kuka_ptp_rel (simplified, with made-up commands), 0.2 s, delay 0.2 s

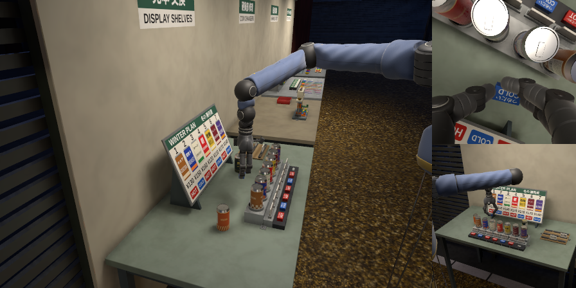R joints 76 85 -91 108 -75 -6 39, 552 -658 172, 2 0 -100, 30 96 1, 21, tips 0 -24 175, 15 5 171, -15 36 179. Torso joints 907. Base. Camera 1082 433 797, -32 -87 -38, -94 35 -1

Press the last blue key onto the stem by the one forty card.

PTP_REL {A1 3.17, A2 6.17, A3 -3.26, A4 2.90, A5 0.45, A6 0.53, A7 -2.53}
GRIP(6.8)
